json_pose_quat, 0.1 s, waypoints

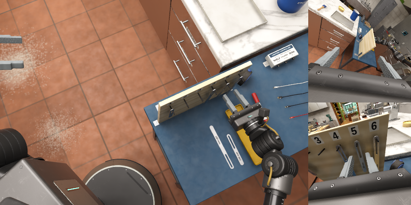R 683 -44 225, 33 91 -26, 94 -34 0, 34. L 264 477 444, 77 -51 -39, -36 -84 41, 110. Base. Camera 295 -36 1122, 19 19 -96, 70 -71 0
{"right": {"position": [0.683, -0.044, 0.225], "rotation": [0.350, -0.650, -0.454, -0.499], "gripper": 0.034}, "left": {"position": [0.264, 0.477, 0.444], "rotation": [0.277, 0.830, -0.054, 0.480], "gripper": 0.110}, "base": [0.000, 0.000, 0.000]}

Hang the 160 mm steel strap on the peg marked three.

{"right": {"position": [0.684, -0.040, 0.223], "rotation": [0.348, -0.651, -0.453, -0.500]}, "left": {"position": [0.264, 0.477, 0.443]}, "base": [0.000, 0.000, 0.001]}
